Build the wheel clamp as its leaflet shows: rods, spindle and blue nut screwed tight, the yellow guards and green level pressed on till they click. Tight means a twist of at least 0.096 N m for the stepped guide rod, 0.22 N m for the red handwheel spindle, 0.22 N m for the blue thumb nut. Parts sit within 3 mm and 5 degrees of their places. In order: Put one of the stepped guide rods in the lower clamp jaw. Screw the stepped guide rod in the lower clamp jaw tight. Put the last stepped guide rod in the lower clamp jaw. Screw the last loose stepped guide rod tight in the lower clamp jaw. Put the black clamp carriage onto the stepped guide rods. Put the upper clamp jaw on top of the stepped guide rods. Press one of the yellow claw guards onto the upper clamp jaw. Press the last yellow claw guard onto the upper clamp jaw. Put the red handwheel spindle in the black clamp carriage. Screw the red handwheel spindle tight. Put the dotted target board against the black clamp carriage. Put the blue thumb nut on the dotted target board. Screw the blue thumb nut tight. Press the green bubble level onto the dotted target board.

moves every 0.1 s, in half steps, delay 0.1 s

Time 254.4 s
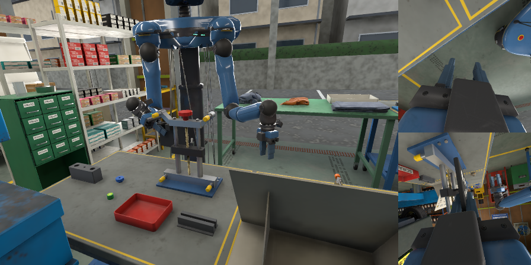C518 R461575487573553458549501587012e425573587 L574608483501600497458503591044e544568557

R591498430500486498500
R585500427498488500500
R566506443498490500500
R541512467
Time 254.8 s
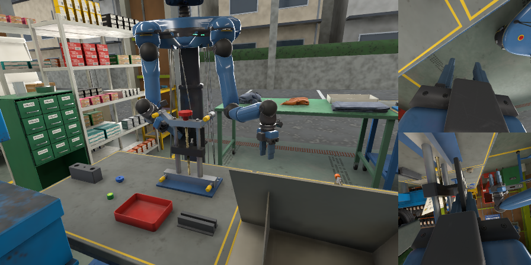C518 R480576472577553466540500592012e427571570 L574609483502600497458503591044e544568557

R517508485
hold
hold
hold
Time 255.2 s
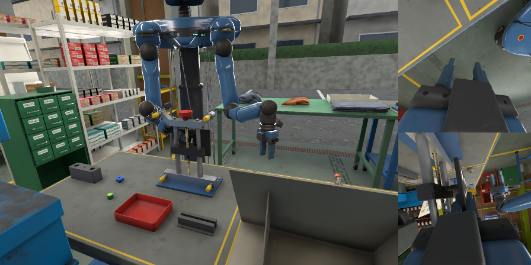C518 R484577469578553466539501592012e428570565 L574609483501600497458503591044e544568557

hold
R500498500500498498500
R500500500
R500504498
R501508496
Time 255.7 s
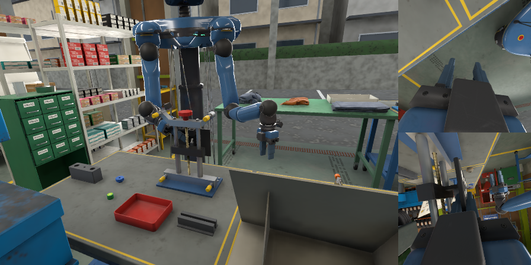C518 R484578469578553467539500592012e428570564 L574609483501600497458503591044e544568557

R501510496502500500500
R500510498
R500508500
R498510502
